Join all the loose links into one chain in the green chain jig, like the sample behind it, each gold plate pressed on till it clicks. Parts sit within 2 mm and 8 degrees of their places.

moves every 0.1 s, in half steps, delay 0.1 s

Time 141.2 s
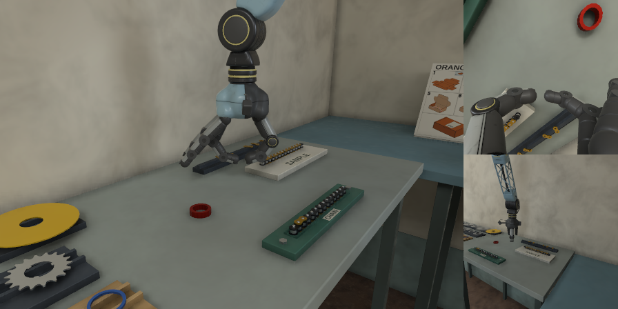C517 R503559432501600499401500490013t500481658i530624657m500517660r470624657e569402404

R455500612503458500500
R459500601504462502500
R467500582503470503500
R474500563501478502500
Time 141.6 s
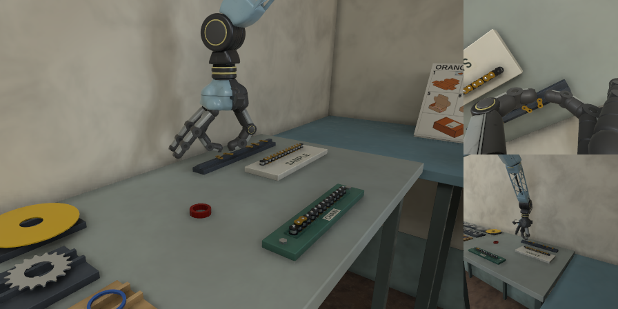C517 R494559455501600499408500462013t500481658i530624657m500517660r470624657e570415414

R486508540503486500500
R493516516
R497514503501498502500
hold
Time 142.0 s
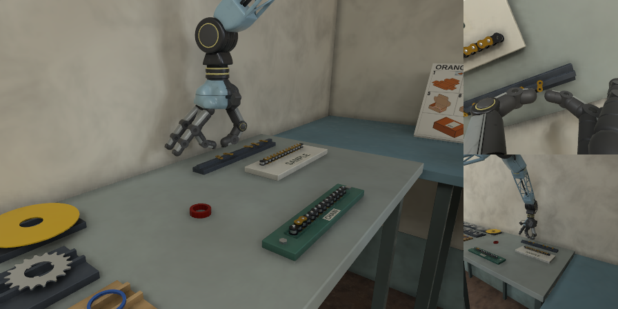C517 R491561462501600500411500454013t500481658i530624657m500517660r470624657e569420417

R500500500
hold
R500502500
R502512499500496500500
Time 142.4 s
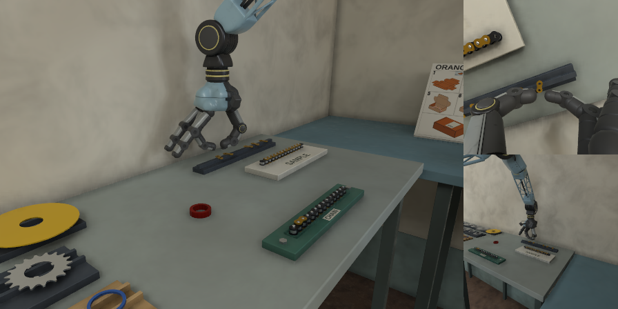C517 R491562462500600500411500454013t500481658i530624657m500517660r470624657e569420417

R503524500500494500500
R503528500
R500524500t500502500m500498500
R502514499t500505500m500495500
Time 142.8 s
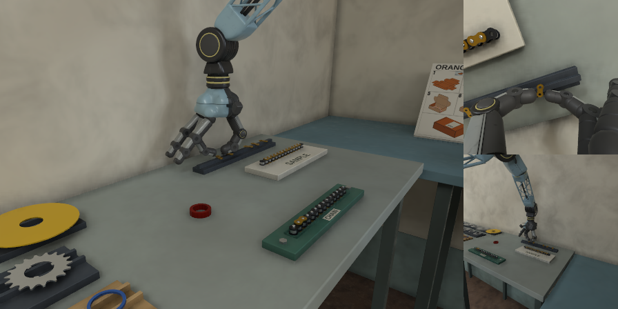C517 R491566462500600500413500451013t500481658i530624657m500517660r470624657e569423418

R500506500
R501502502t500504500m500495500
Rt500501500m500498500
Rt500500499i500499501m500497498r500499501
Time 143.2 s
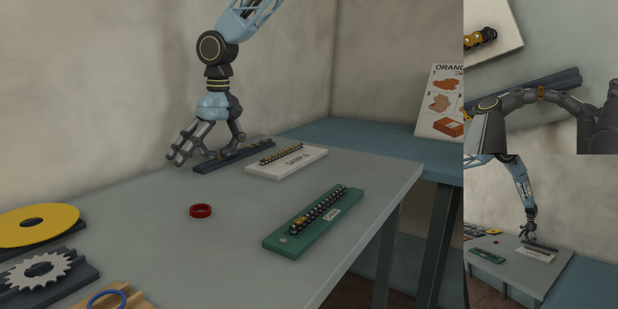C517 R491567462500600500413500451006t500484658i530624657m500513661r470624657e568424418

Rt500502498i500493506m500495497r500495505
Rr500493506
Ri500492506m500495498r500492506
R500498500i500492506r500492506
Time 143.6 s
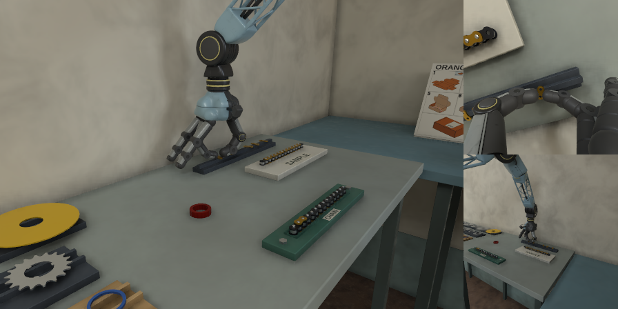C517 R491567462500600500413500451006t500484658i530618663m500513660r470618663e568424418

R502482499i500492506r500492506e510490500
R504464492500502500500i500492505r500492505e515474493
R517456468500514500500i500492505r500492505e516448479
R533464436500526500500i500493504r500492505e515430464
